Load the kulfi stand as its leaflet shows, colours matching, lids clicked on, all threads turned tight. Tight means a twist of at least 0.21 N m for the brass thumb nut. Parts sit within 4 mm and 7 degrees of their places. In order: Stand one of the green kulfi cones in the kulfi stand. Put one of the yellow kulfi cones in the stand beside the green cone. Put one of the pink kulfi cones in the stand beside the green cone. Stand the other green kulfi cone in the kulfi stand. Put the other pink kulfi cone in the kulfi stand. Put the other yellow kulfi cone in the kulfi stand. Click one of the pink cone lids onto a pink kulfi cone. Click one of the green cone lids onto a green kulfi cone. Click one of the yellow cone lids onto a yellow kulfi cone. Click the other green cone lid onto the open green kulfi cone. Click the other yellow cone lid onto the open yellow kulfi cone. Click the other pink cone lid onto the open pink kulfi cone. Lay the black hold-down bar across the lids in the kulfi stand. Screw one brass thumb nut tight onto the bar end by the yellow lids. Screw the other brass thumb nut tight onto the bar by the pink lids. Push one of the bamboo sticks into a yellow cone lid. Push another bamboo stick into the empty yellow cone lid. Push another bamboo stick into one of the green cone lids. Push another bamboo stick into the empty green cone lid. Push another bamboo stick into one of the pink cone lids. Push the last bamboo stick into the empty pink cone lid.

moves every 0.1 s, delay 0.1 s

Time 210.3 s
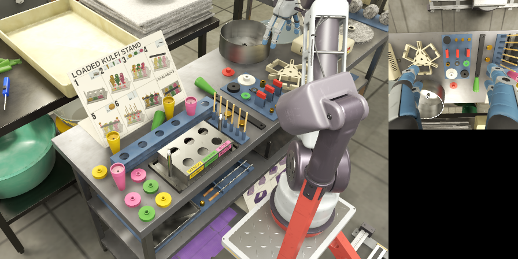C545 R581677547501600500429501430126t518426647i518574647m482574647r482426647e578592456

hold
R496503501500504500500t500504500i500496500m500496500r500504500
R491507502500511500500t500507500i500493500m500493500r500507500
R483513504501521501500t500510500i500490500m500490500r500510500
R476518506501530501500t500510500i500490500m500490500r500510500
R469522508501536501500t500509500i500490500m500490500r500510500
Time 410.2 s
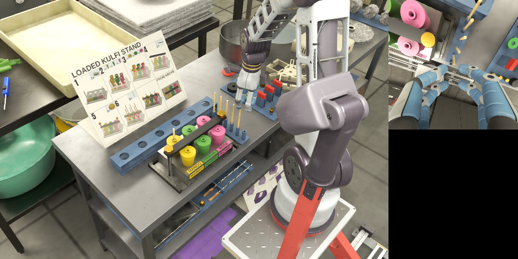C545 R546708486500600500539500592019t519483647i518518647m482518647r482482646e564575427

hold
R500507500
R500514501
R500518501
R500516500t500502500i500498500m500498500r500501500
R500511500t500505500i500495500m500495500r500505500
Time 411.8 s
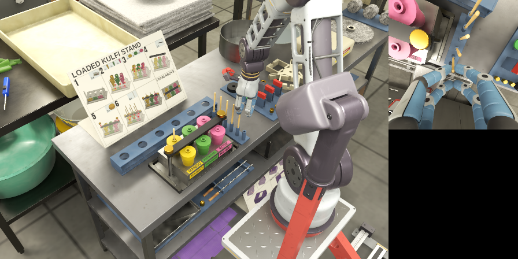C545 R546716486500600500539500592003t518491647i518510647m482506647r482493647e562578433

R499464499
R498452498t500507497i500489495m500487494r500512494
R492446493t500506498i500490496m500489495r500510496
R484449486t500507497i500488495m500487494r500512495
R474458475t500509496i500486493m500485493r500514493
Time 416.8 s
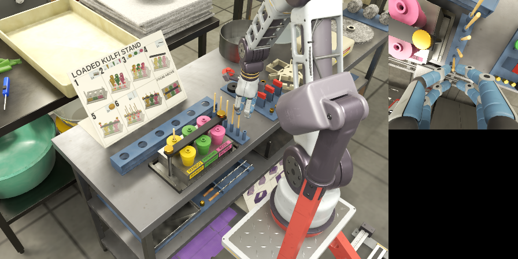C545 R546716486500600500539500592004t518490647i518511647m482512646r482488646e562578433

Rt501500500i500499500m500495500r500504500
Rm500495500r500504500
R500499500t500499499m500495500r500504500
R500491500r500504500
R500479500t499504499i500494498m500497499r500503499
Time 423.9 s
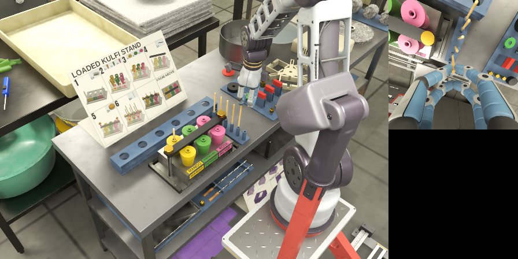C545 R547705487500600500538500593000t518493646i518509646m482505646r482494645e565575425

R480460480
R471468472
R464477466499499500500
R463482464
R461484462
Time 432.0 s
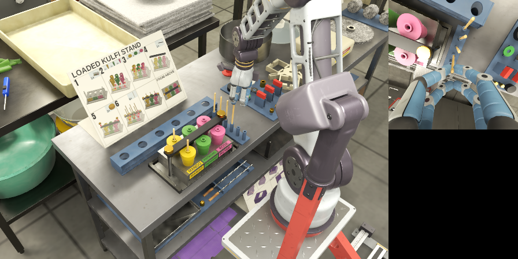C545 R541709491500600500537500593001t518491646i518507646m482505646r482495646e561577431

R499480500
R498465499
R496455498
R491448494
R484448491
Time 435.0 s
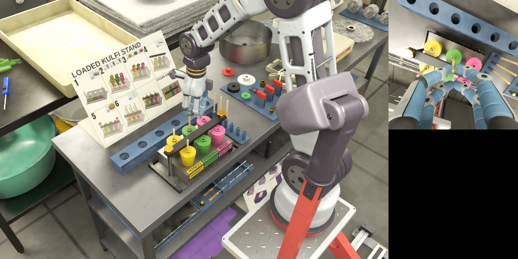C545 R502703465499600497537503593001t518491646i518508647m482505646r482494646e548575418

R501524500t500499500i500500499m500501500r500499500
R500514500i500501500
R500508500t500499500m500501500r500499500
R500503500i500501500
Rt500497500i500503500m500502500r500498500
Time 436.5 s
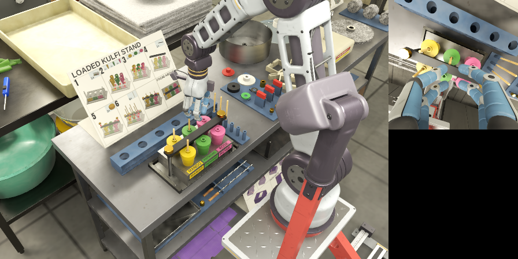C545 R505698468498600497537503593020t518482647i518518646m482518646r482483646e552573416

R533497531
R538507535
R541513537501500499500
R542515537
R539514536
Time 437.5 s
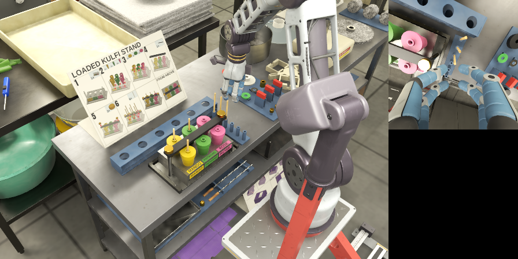C545 R535707497500600500537500593020t518482647i518518646m482518646r482483646e559579433

hold
hold
hold
R500508500
R500517501
R500521501
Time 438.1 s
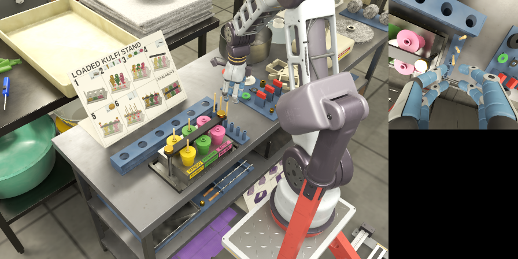C545 R536711497500600500537500593020t518482647i518518646m482518646r482483646e558581437

R500518500t500503500m500499501r500501501
R500513500t500506500i500496501m500496501r500504501
R500507500m500495500r500504500
R500503500t500506500m500494500r500506500
Rt500506500i500494500m500494500r500506500
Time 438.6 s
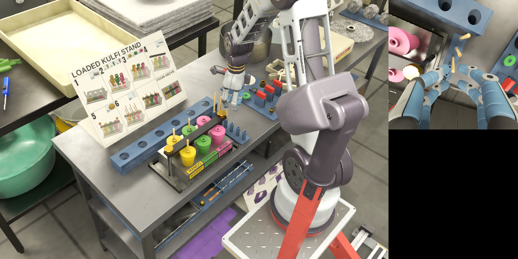C545 R536717497500600500537500593012t518487647i518515647m482514647r482486647e557583440

Rt500506500i500494500m500494500r500505500
R500499500t500506500i500494500m500494500r500506500
R500495500t500501499i500499499m500494499r500506499
R500491500t500504498i500493497m500495498r500505498
R500486500t500508496i500487494m500490495r500509495
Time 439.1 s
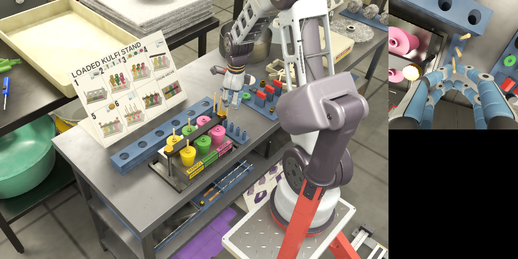C545 R536717497500600500537500593003t518493648i518512648m482507647r482493647e557583440

R500484500t500512494i500482492m500485492r500515492
R500485500t500512494i500482492m500485492
R500490500t500512494
R500495500i500482492
hold
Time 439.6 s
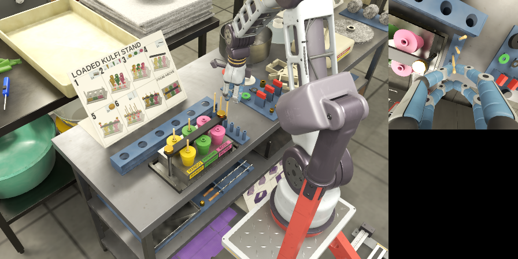C545 R536710497500600500537500593000t518494646i518510647m482505646r482494646e558580435

hold
hold
R500490500
R499478500
R498464497
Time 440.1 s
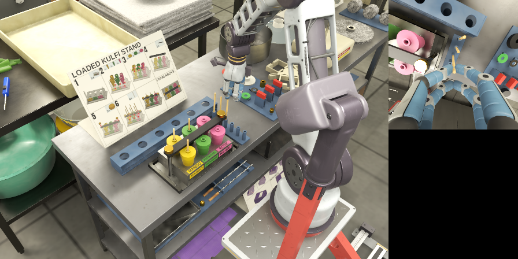C545 R536705497500600500537500593000t518494646i518510647m482505646r482494646e559578433

R496455494
R493448487
R489449480
R484456469
R480466461
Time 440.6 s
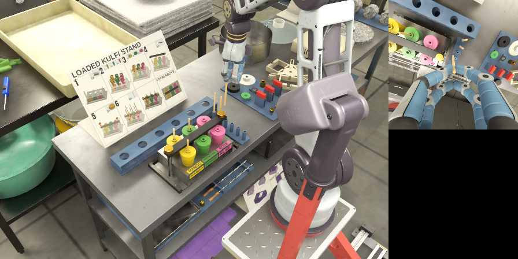C545 R531681489500600501537499593000t518494646i518510647m482505646r482494646e564571414

R476477455
R474486452
R473494449
R474500449
R477507456
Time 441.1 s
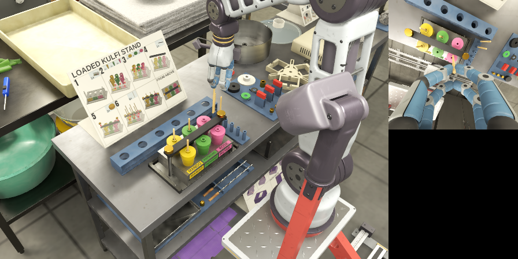C545 R519674463501600501537499593000t518494646i518510647m482505646r482494646e569567397

R481514465
R488519479
R495518490
R499512498
hold
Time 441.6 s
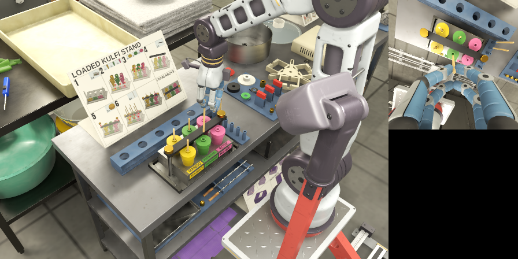C545 R513682453500600501537499593000t518494646i518510647m482505646r482494646e567567396

R500501500
hold
R500501500
R500507501
R500513501
R500516500
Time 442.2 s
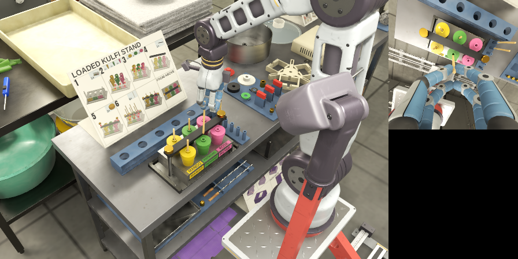C545 R513684453500600500537500593000t518494646i518510647m482505646r482494646e566568397

R501514500
R501513500
R500513500
R499520500
R500528499
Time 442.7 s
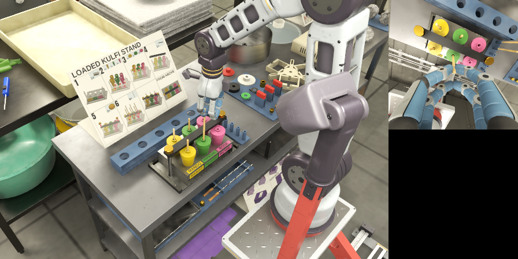C545 R514690453500600500537500593000t518494646i518510647m482505646r482494646e564568400

R500533499
R500534499t500509496i500486494m500489495r500511495
R500530500t500503499i500495499m500496499r500504499
R500523500t500499500i500501500m500501500r500499500
R500515499
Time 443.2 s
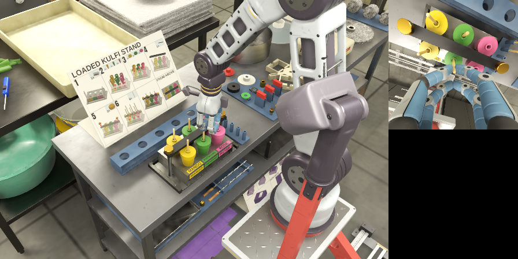C545 R513707453500600500537500593002t518493647i518511647m482506646r482494646e554572411

R500509499t500499499i500501499m500501499r500499499
hold
Rt500497500i500503500m500503500r500497500
Rt500492500i500506500m500507500r500493500
Rt500491500i500508500m500510501r500491501
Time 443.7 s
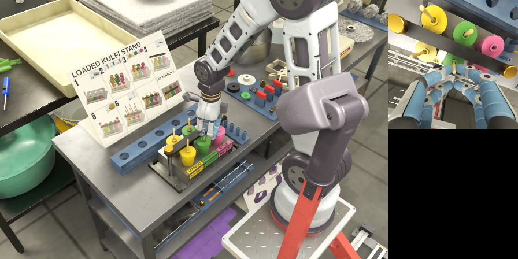C545 R513711453500600500537500593007t518490646i518513647m482508646r482491646e552572412

Ri500505500
Ri500501500r500495501
R500497500
R500489500
R501480502
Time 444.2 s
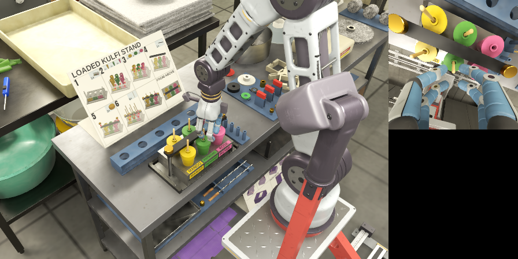C545 R513710453500600500537500593020t518482646i518518647m482517647r482483647e553572411

R502473506
R505475515
R509485527
R513497538
R516504545
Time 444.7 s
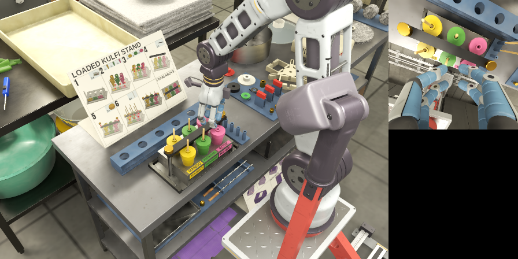C545 R516699461500600500537500593020t518482646i518518647m482518647r482482647e558571410

R518506549
R518507550
R518507550
R518507549
R517507546
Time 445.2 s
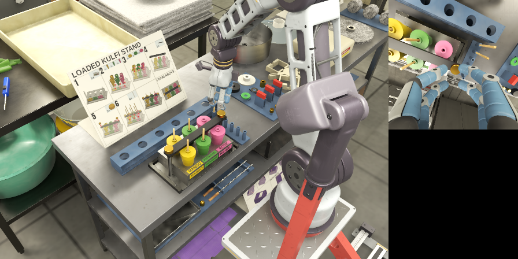C545 R525703486500600500537500593020t518482646i518518647m482518647r482482647e556577427

R514508541
R510509531
R506512517
R503511507
hold
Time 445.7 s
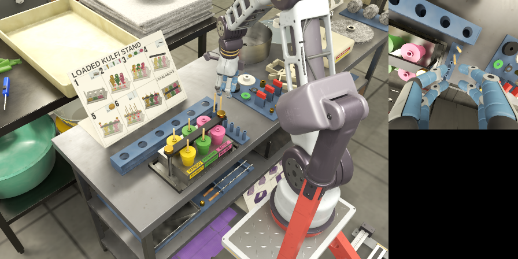C545 R530707502500600500537500593020t518482646i518518647m482518647r482482647e556582438

hold
hold
R500501500
R500504500
R500512499
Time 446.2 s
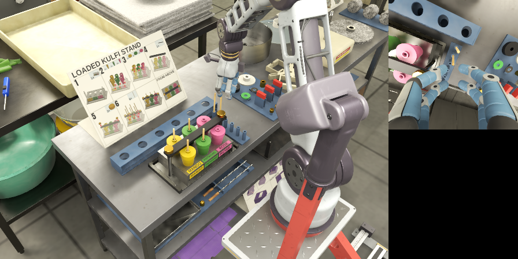C545 R530708503500600500537500593020t518482646i518518647m482518647r482482647e556582438

R500518499
R500521500
R500517500t500502500i500497500m500497500r500503500
R500511500t500504500i500495500m500495500r500505500
R500505500t500504500i500495500m500495500r500505500
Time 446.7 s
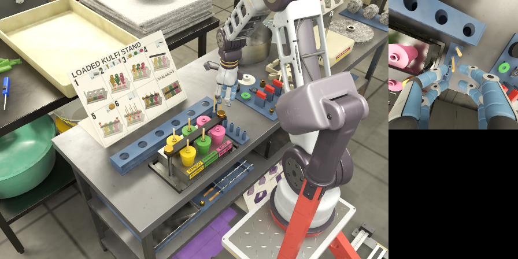C545 R530717502500600500537500593016t518484646i518516647m482516647r482484647e554586443

Rt500504500i500495500m500495500r500505500
R500500500t500504500i500495500m500495500r500505500
Rt500504500i500495500m500495500r500505500
R500498500t500504501i500495500m500495500r500506500
R500494500t500504501i500494500m500494500r500506500
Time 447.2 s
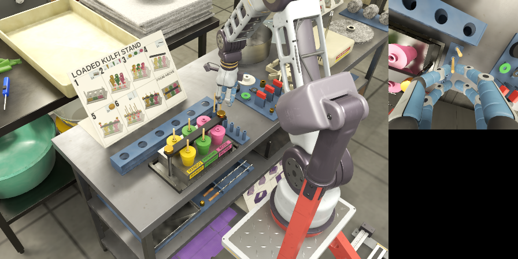C545 R530717502500600500537500593004t518490647i518510647m482508647r482492647e554586444

R500489500t500502499i500496498m500497498r500503498
R500485500t500506496i500490494m500491495r500508495
R500484500t500510494i500484491m500486492r500514492
R500487500t500511494i500484492m500485492r500515492
R500491500t500511495
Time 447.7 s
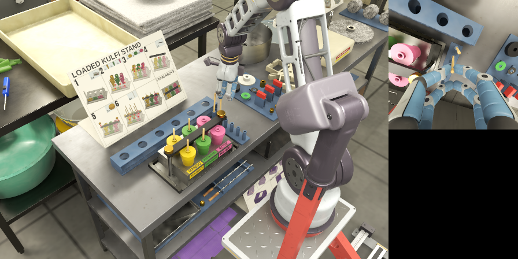C545 R530711502500600500537500593001t518491646i518508646m482505645r482494645e555583440

Rm500486493
Rr500514493
hold
hold
R500491500
R499479499
